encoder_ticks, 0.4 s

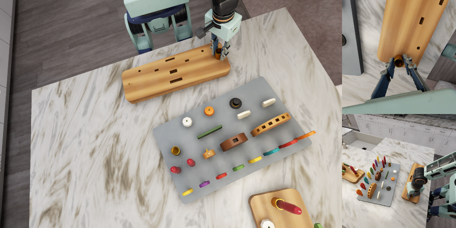R joints -58 28 -29 119 23 38 67, 377 226 64, 0 0 -100, -80 -59 0, 29. Torso joints 439. Camera 811 76 700, -33 -11 -94, 16 97 -17
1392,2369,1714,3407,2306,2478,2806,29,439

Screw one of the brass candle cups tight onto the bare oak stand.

1291,2405,1587,3407,2412,2505,3270,23,439
